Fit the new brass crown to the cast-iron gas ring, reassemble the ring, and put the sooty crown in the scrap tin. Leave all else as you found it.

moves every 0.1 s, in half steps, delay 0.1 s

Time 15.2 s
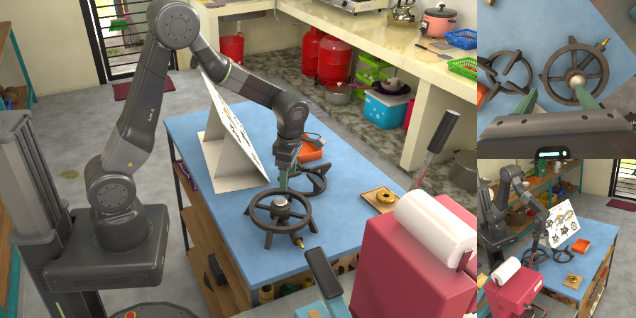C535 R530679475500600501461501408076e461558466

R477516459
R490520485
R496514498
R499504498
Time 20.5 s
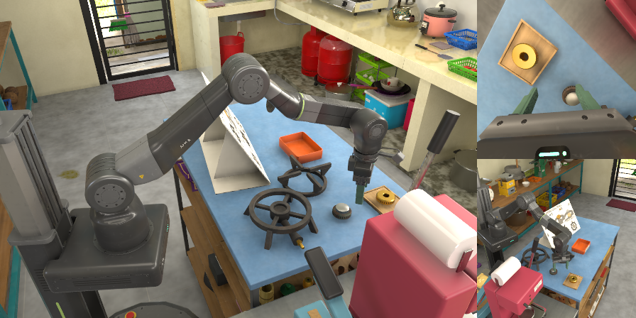C535 R594694481506600497461500408076e504600475

R593494533497500490500
R580502528497500490500
R548516518
R518520506
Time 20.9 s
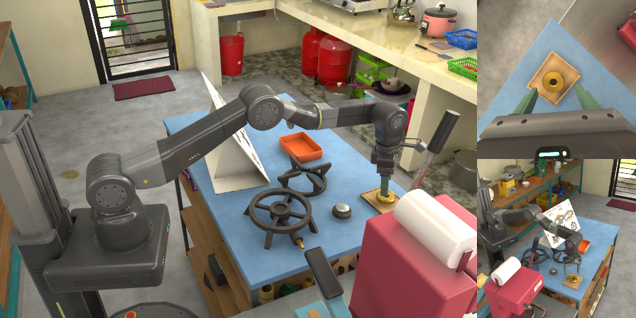C535 R610695487512599494461499408076e512621479

R502514499
R499504498
hold
hold
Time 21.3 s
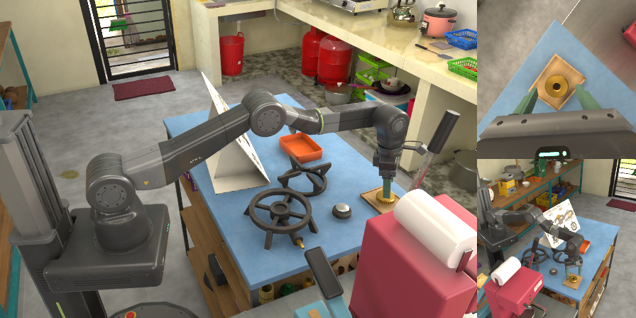C535 R611696487513599494461500408076e513623479

R496506498
R496516498
R497528500
R497534500
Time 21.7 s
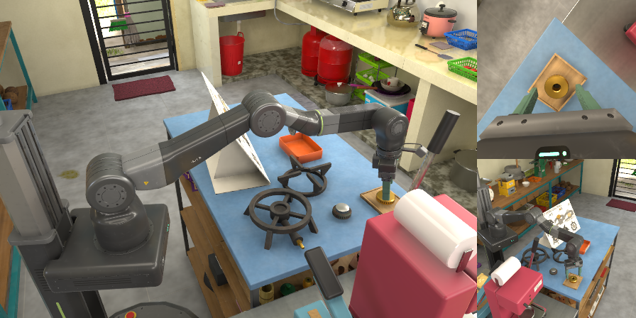C535 R611700487512599494461500408076e513624479

R497528500
R497516500502500499460
R497508500502500499460
R497504497500500500460
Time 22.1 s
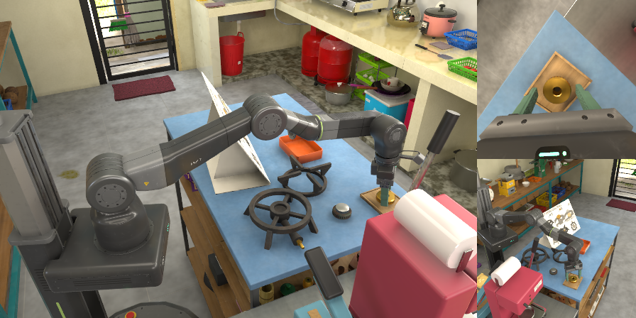C535 R611705487513599495461500408076e513625479

hold
hold
R497498500500500500460
R497498500500500500490
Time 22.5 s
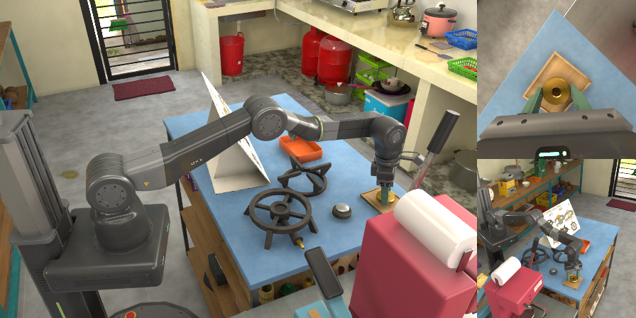C535 R611705487512599494461500408055e514626479

R497498500500500500490
R497498500500500500490
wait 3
R496486498
R492472496
R474452493
R447442486
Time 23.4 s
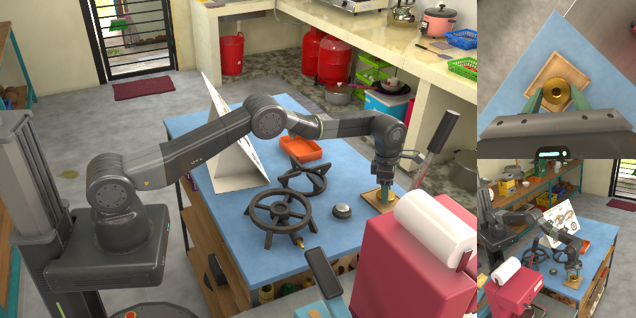C535 R610702487512599495461500408055e512619479

R420450480
R400468475
R393480473500500500500
R393482473
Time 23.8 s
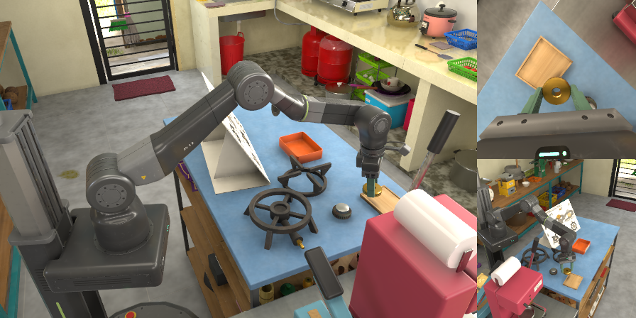C535 R592694483513599495461500408055e499593476

R393482473
R393480473
R392480474
R392482474
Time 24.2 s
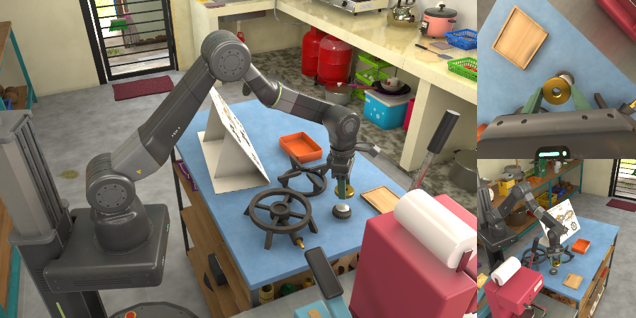C535 R569690478513599495461501408055e485576472

R393482473
R393482473
R393482473
R395482475
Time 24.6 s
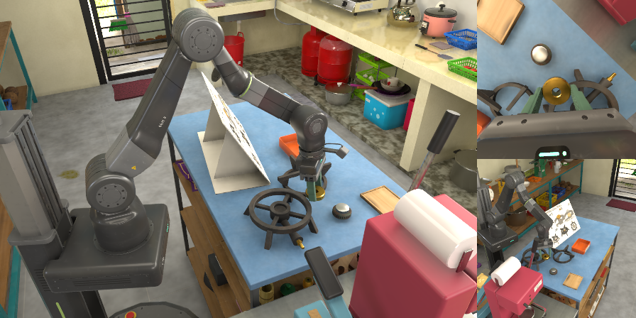C535 R546687472513599495461500408055e470563469

R404490477
R417500480
R449512487
R478518495
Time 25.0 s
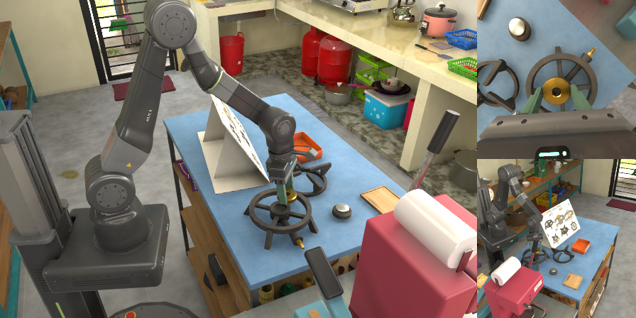C535 R527686468513599495461500408055e461557466

R493514498
R497504500
hold
hold
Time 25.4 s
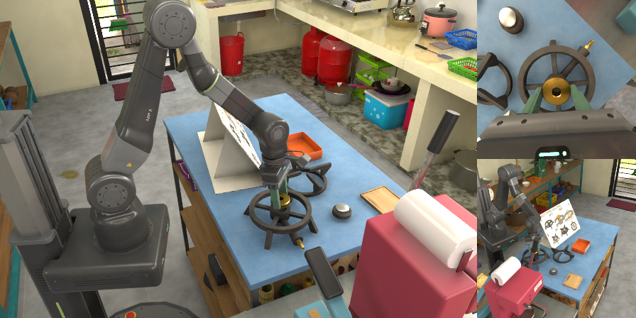C535 R526689468513599495461500408055e462558467

R499504498
R499512498
R499518498
R500518500
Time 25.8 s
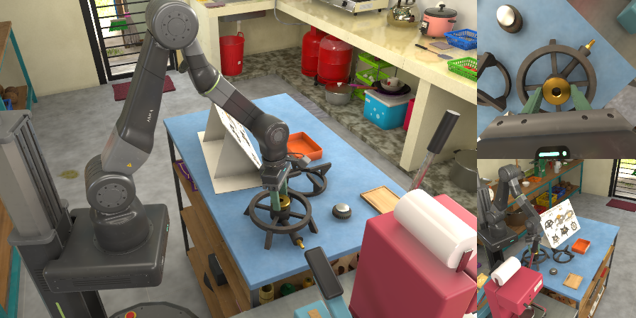C535 R526692467513599495461500408055e464559467

R500516500
R497514500500500500521
hold
R497502500
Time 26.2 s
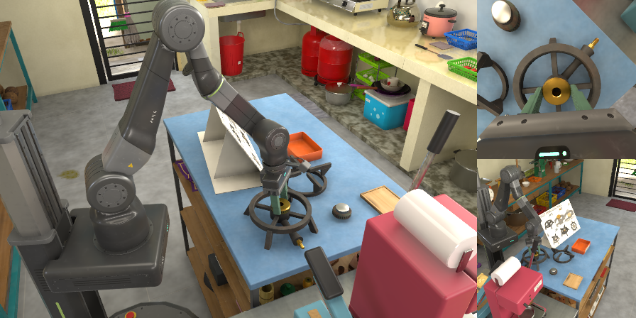C535 R526695468513599495461500408065e466561468

hold
hold
hold
R499486498
R504472499
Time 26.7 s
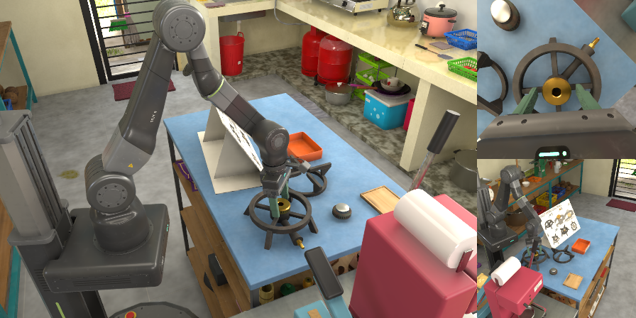C535 R526694468513599495461500408076e466561468

R525458503501500502500
R552454507501500504482
R578468511502500506500
R597488514503500507500
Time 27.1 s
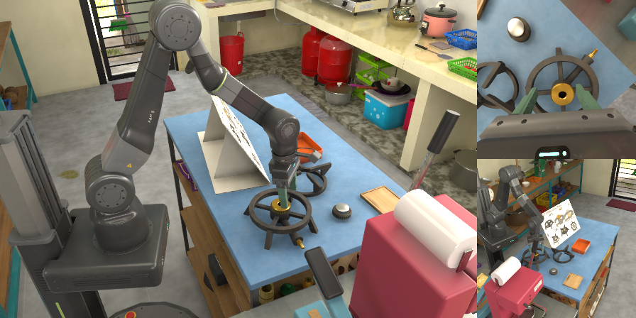C535 R537686469510599496461500408069e467561467

R605498515505500509500
R607498514505500509500
R604498514503500507500
R599504515503500507500
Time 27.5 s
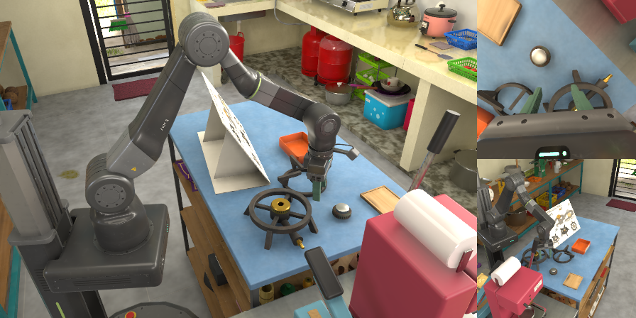C535 R560686472503600498461500408058e483573468

R581528511
R556550506503500503500
R527548504
R508534501
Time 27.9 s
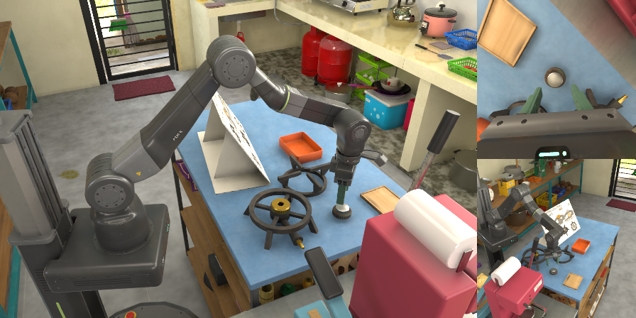C535 R573694474499600500461500408058e495586470

R500516500
hold
hold
hold
R499504498
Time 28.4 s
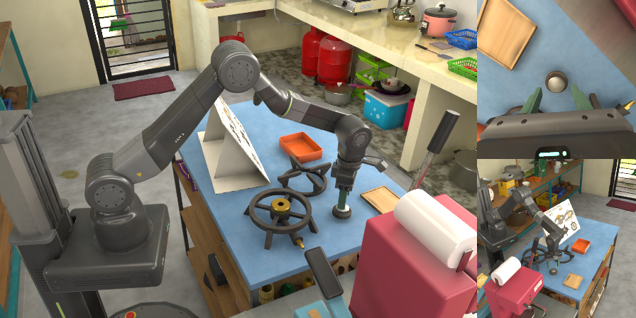C535 R574696474500600500461500408058e496587470

R499514498
R497526500
R497530500
R497524500
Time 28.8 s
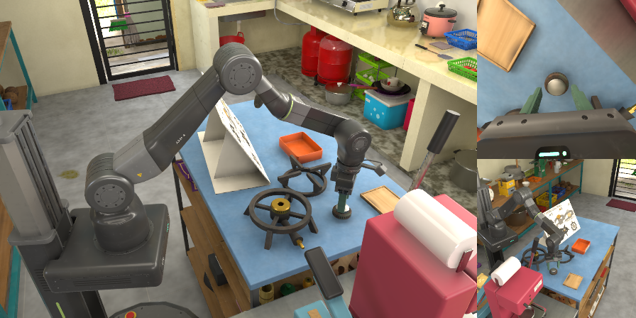C535 R574701474500600500461500408058e498589471

R499514498500500500460
R499506498500500500460
R499504498500500500460
hold
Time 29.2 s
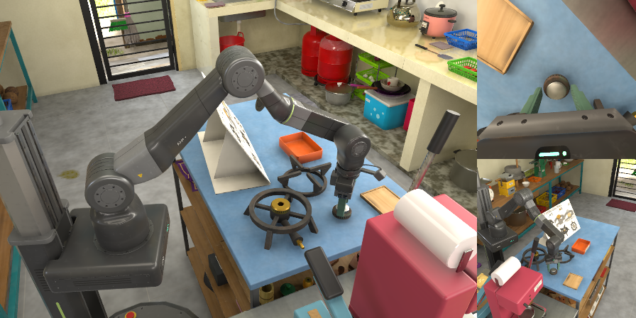C535 R574704474500600500461500408039e499590471

R497500500500500500461
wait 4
R497488500
R494472499
R487448497
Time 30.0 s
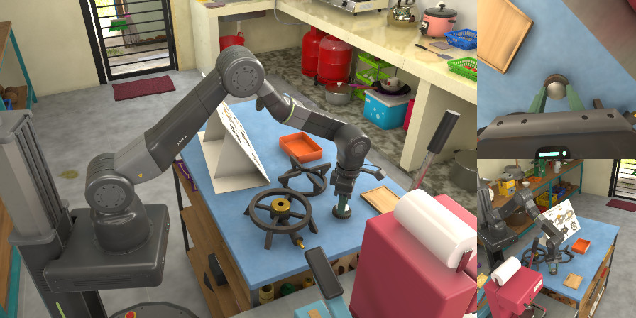C535 R574701474500600500461500408039e498589471

R471434495
R442434493
R416446488
R401460485
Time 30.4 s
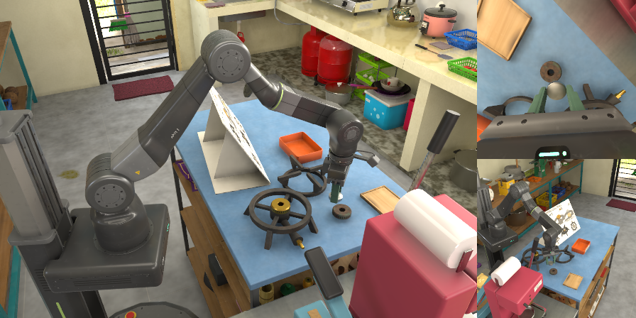C535 R562689473500600500461500408039e487576469

R394472483
R391478483
R394480483
R401482485
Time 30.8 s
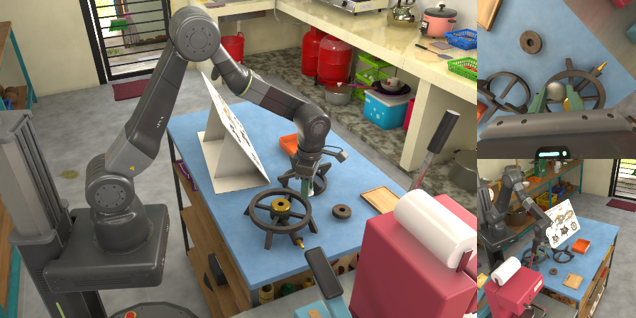C535 R539684469500600500461500408039e471563466

R413486488
R440500492
R471512495
R490512498
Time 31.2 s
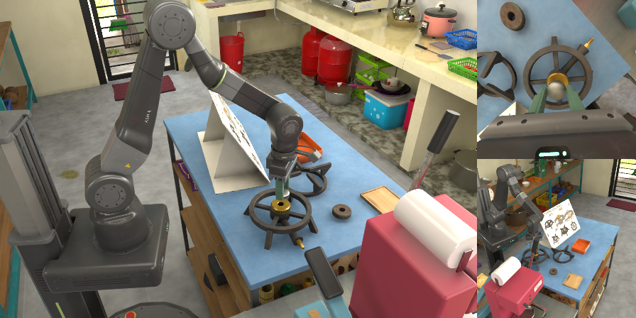C535 R526684468500600500461500408039e463558464

hold
hold
hold
R497506500
R499514498
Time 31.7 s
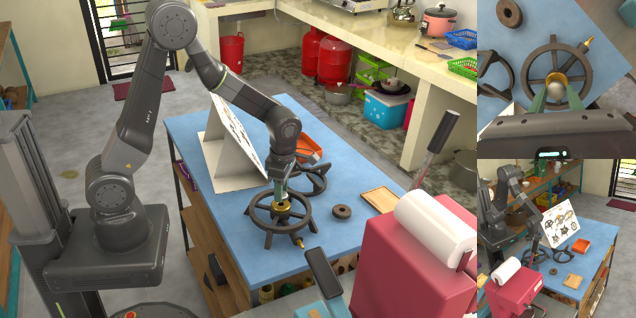C535 R526685468500600500461500408039e463559464

R499520498
R499520498
R497518500
R497516500500500500519
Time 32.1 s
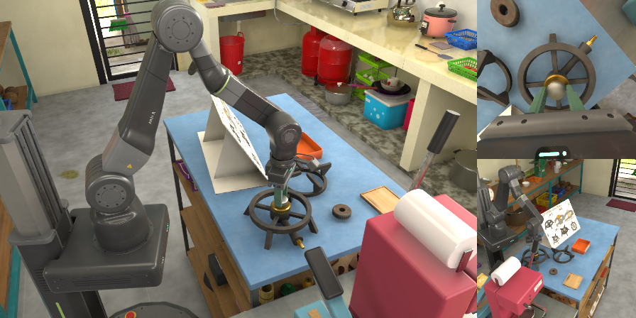C535 R526690468500600500461500408039e467560465

R499510498
hold
hold
R497498500
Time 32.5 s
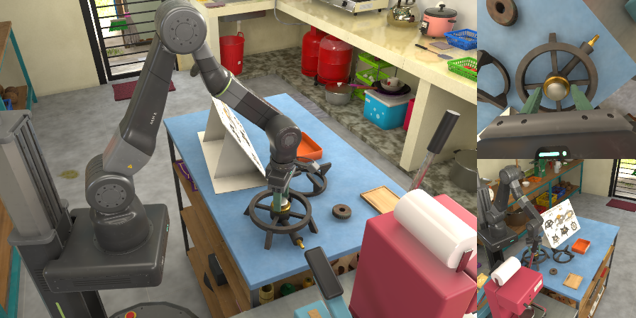C535 R526691468500600500461500408058e468561466

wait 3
R497486500
R501472504
R511460527
R526460551500500500497
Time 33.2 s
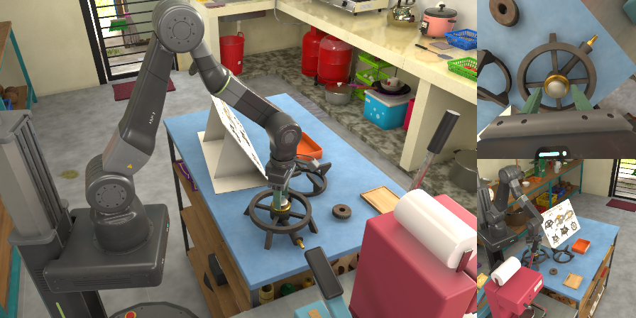C535 R527687469500600500461500408058e465560466

R538476575
R545496590500500500497
R548506597
R548506597502500499500
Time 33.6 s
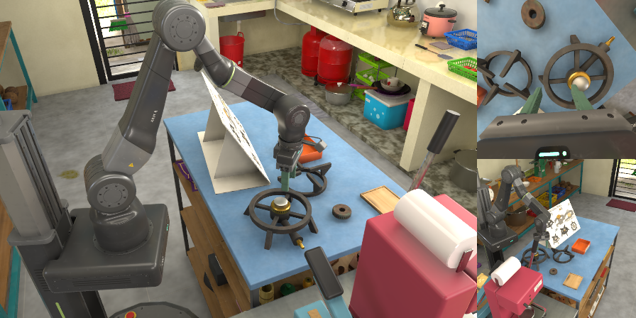C535 R536684486499600499461499408055e469564474

R548506597
R546506594
R544512586
R538518572
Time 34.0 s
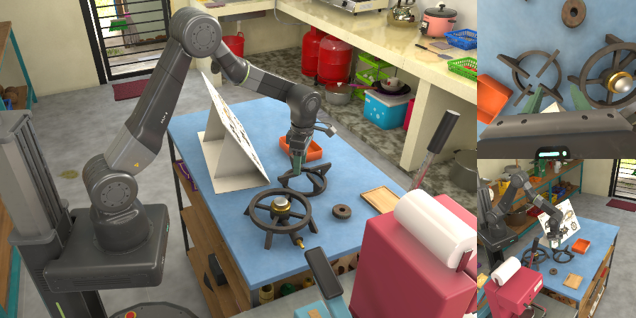C535 R546685507500600500461500408055e476573485

R522524544
R507524518
R498514501
hold
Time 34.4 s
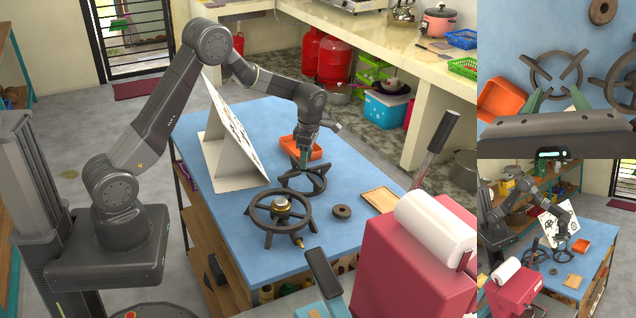C535 R551690515500600500461500408055e480578490

hold
hold
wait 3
R499498496
hold
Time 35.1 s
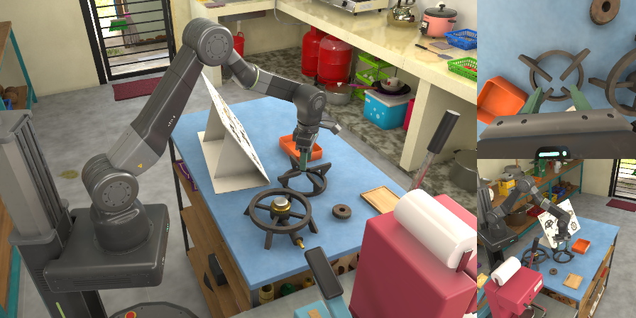C535 R551691515500600500461500408055e480578489

hold
hold
R497508500
R499518498
R499530498
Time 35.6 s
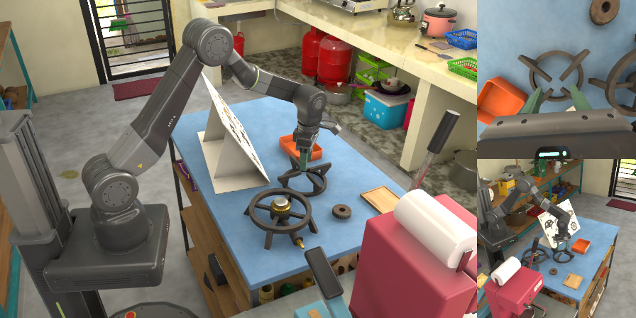C535 R551692515500600500461500408055e480579490

R497538497
R497532497
R497520497500500500460
R499510498500500500460
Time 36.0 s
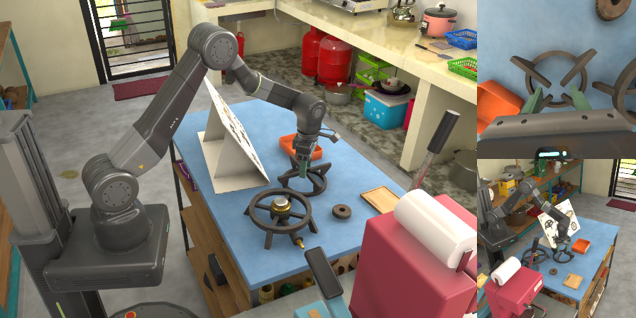C535 R551699515500600500461500408055e483582491

R499506498500500500460
hold
R497498497502500499465
hold
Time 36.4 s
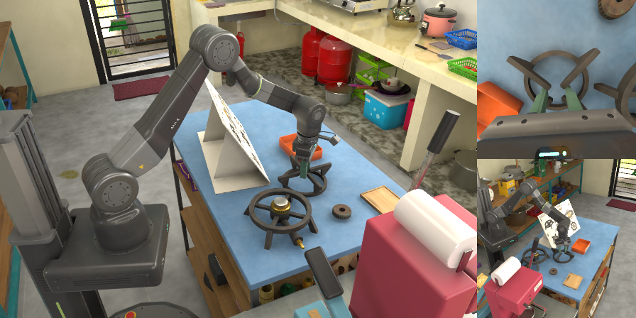C535 R551700515500600500461500408034e483582492

hold
R497498497500500500500
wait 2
R497484497
R496468495
R495434491
R491404482
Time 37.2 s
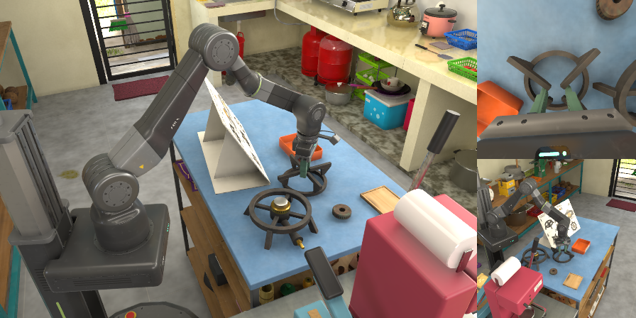C535 R550697514499600500461500408034e481579490

R480396462
R469406440
R459430420
R453450410
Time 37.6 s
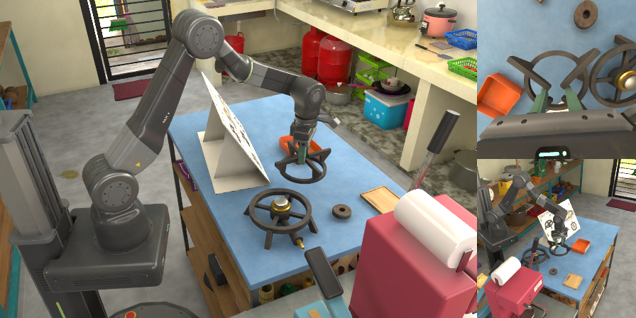C535 R546678505500600500461500408034e470566480

R448466403
R448474401
R447480399
R448488401
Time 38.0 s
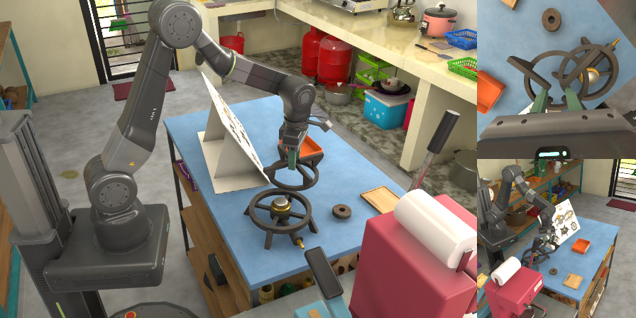C535 R535672484500600500461500408034e460557468

R455514416
R467538437
R482542465
R493530488
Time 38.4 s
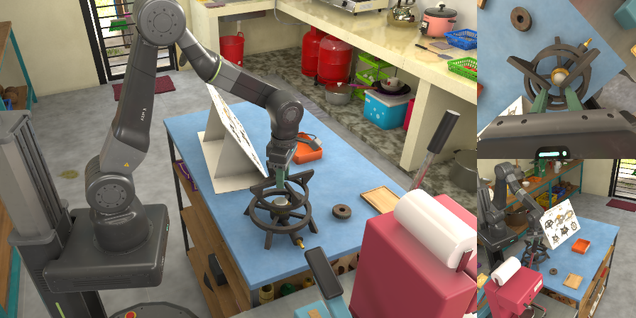C535 R526678468500600500461500408034e459556463

R496512498
hold
hold
hold
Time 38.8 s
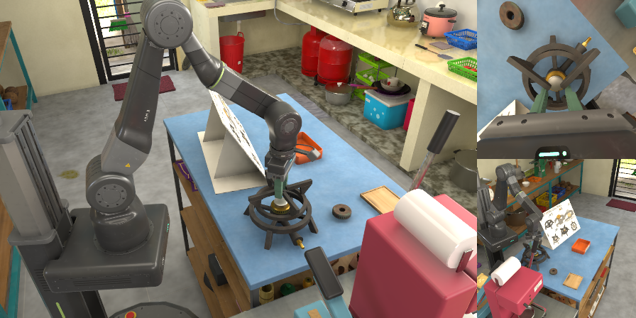C535 R526681468500600500461500408034e460557463

hold
hold
R497494500
R498494501
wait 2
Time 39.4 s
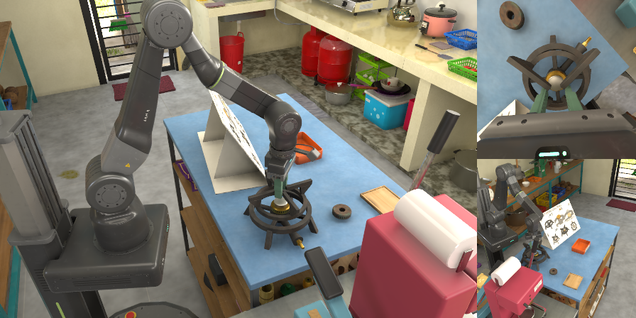C535 R526681468500600500461500408034e461557464

hold
R497502500
R497510500
R497516500
R499514498
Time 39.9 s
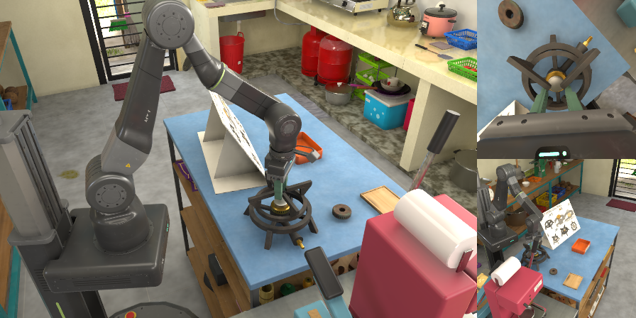C535 R526684468500600500461500408034e463558464

R496512498
R497514500500500500522
R497508500
hold
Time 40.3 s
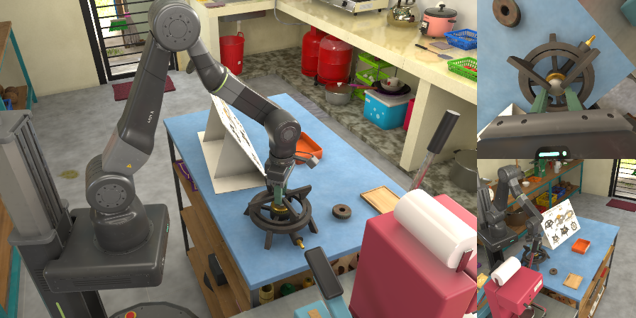C535 R526688468500600500461500408034e465559465

hold
R499500498
hold
hold
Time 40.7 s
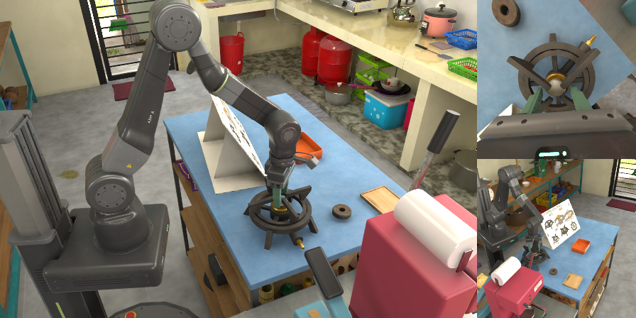C535 R526688468500600500461500408056e465560465

hold
R497486500
R500468500
R511442501
R525426503500498500500
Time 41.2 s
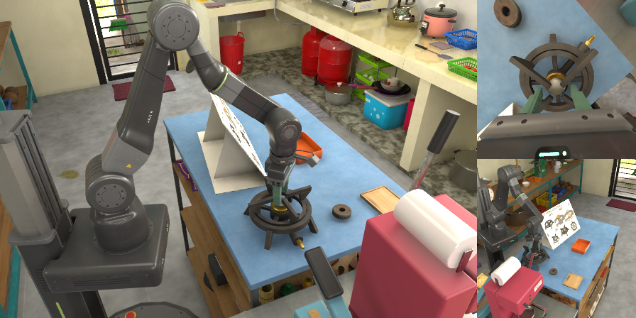C535 R526683468500600500461500408056e462557464

R553436506500488500500
R580458510500476500520
R599490515500470500500
R605512515500468500500
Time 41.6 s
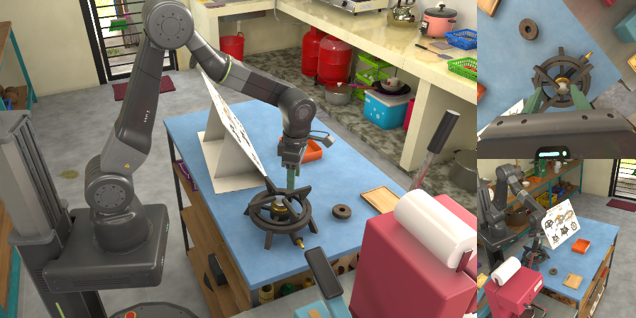C535 R540672470500600500472500404056e467561464

R605526515500470500500
R601534513502470499500
R591552511500472497500
R577568510500476497500
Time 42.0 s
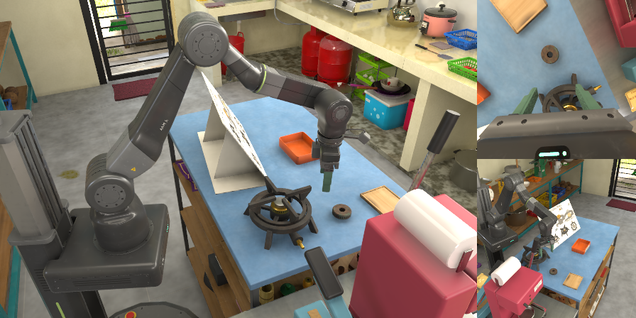C535 R563678473499600500495500400076e485575468

R553582508
R531582506502496499500
R511564501
R502540499
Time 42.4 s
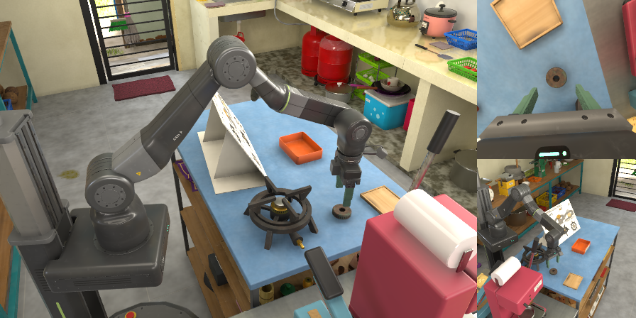C535 R573695474499600500503500400076e496587470

R499518498499500498500
hold
R497498500
hold
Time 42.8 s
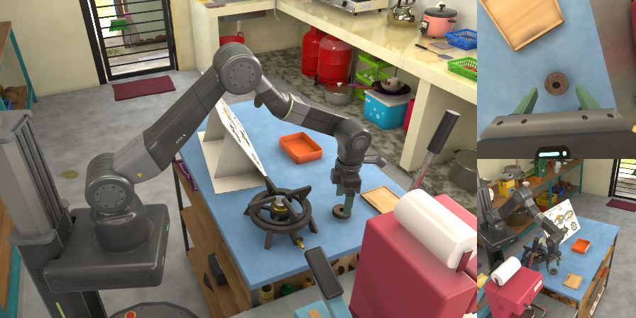C535 R574699474500600500503500400076e497588471

hold
R497506500
R499516498
R499528498
